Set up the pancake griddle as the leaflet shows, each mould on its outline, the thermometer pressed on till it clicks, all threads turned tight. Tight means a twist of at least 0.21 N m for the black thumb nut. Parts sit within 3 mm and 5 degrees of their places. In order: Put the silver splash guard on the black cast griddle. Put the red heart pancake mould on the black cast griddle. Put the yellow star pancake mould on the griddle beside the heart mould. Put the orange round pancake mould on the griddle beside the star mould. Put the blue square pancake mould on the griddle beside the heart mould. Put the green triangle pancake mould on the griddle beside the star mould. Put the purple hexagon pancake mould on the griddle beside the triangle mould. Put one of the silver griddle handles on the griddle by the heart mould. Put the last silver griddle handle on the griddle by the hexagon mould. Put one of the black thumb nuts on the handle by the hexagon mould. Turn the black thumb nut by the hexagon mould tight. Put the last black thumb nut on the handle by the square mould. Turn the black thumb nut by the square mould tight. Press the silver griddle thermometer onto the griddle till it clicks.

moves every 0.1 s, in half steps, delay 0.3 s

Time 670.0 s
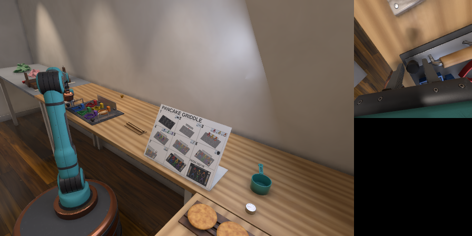C526 R281667643500600501567500574044

R501498498502358500500
R502496498502358500500
R501496496502358500500
R502496496501360498500
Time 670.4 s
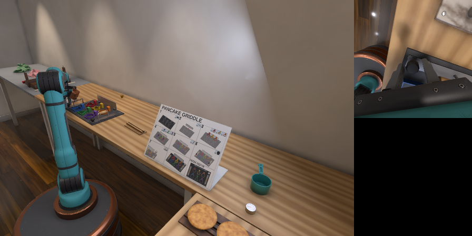C526 R281667642500600500492500600044

R499498497501360498500
R500498497501358499500
R501498497500358500500
R501496497500358500500
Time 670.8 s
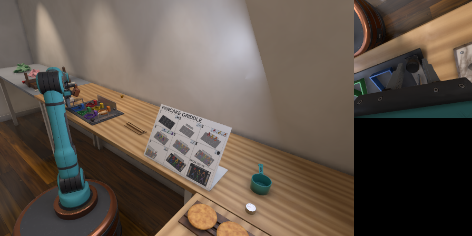C526 R282667642500600500421500561044

R500496498500360500500
R500496498500358500500
R501498498500358500500
R501498498500358500500
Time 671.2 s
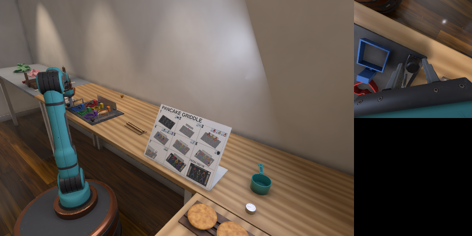C526 R282667642500600500402500482044

R501498498500358500500
R500498497500358500500
R501496497500360500500
R500496498500360500500
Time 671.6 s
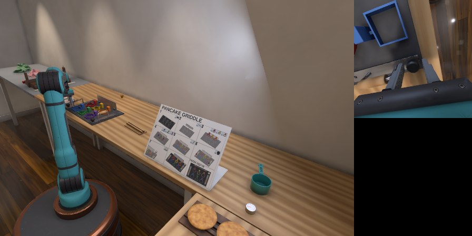C526 R282667642500600500447500415044

R500496498500360500500
R500498498500358500500
R501498496500358500500
R499498497500358500500
